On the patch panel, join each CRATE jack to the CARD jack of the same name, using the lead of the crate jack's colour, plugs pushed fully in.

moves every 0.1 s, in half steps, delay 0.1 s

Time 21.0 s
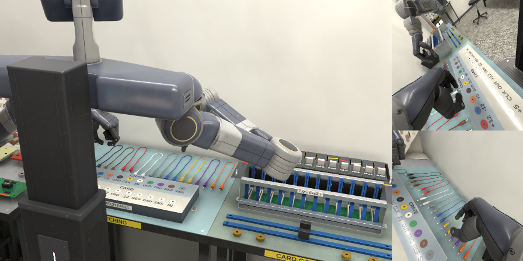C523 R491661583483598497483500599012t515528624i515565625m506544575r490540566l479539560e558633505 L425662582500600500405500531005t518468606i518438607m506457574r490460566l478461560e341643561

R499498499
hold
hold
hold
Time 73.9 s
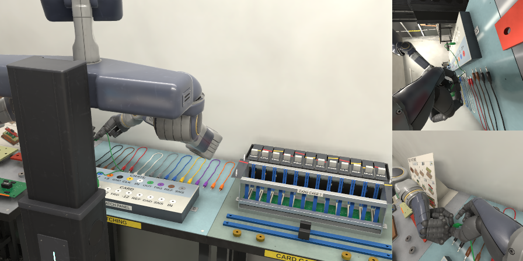C523 R409670624421560484489512599012t515528624i515566625m506544575r490540566l478539560e509644552 L406677623574561527466500594000t518461606i523449608m507455562r490457556l478458551e335631565

R509504489511512520500
R506502492508508514500
R503500494504504507500
hold
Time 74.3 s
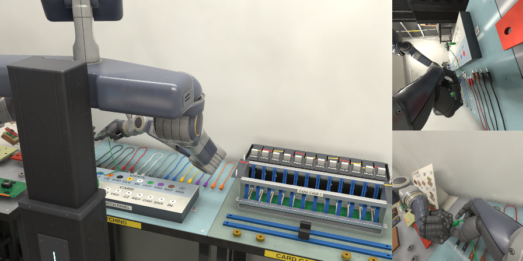C523 R411671623414550494495503600012t515528624i515566625m506544575r490540566l478539560e511652544 L406677622574561527466499594000t518461606i523449608m507455562r490457556l478458551e335631565

hold
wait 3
R501498499
hold
hold
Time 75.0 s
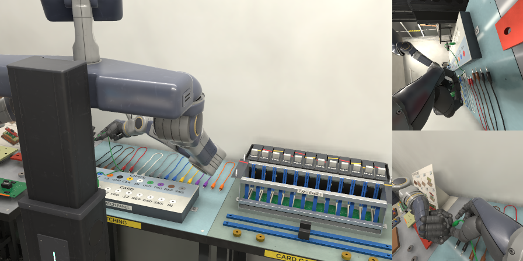C523 R411671623414550494495503600012t515528624i515566625m506544575r490540566l478539560e511653543 L406677622574561527466500594000t518461606i523449608m507455562r490457556l478458551e335631565

hold
hold
hold
R501496496
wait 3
R500502497
R501504496
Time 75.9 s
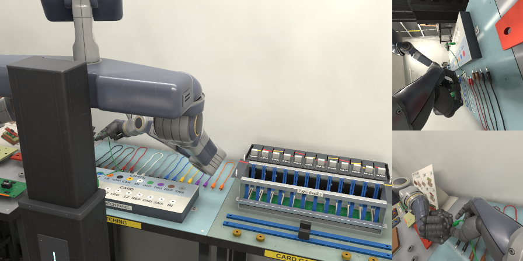C523 R411671623414550494495503600012t515528624i515566625m506544575r490540566l478539560e512653543 L406677622574561527466500594000t518461606i523449608m507455562r490457556l478458551e335631565

hold
hold
R501498499
hold
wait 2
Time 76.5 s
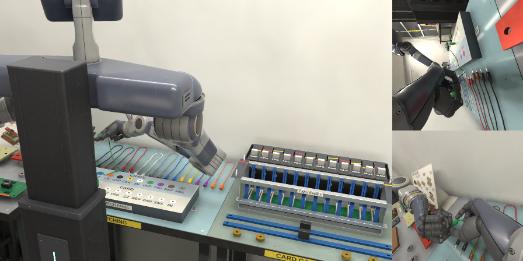C523 R411671623414550494495503600012t515528624i515566625m506544575r490540566l478539560e511653543 L406677622574561527466500594000t518461606i523449608m507455562r490457556l478458551e335631565

hold
Rt500505500i500495500
R501500499
Rt500505500
Rt500505500i501495500
Rt500503499i500496499m500500499
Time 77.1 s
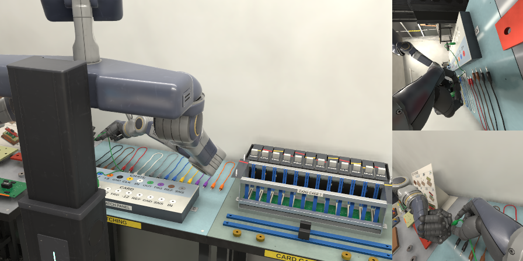C523 R411672623414550494495503600005t515533625i515562625m506544575r490540566l478539560e511653543 L406677622574561527466500594000t518461606i523449608m507455562r490457556l478458551e335631565

Rt501511497i502489497m500500497r500500498l501501498
Rt502519493i503482493r500500497
Rt502524490i504478490m500500497l501501497
Rm500500497r500500497
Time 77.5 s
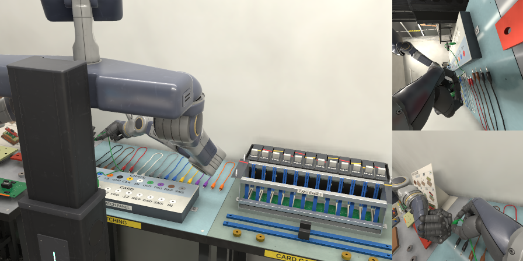C523 R411672623414550494495503600000t515536624i516557625m506544572r490541564l479540558e511653543 L406677622574561527466500594000t518461606i523449608m507455562r490457556l478458551e335631565

Rt503523490i504478490m500500497r500500497l501500498
Rm500500497l500500498
Rt505522491m500500497r500500497l500500498
Ri504478490m500500497l500500498
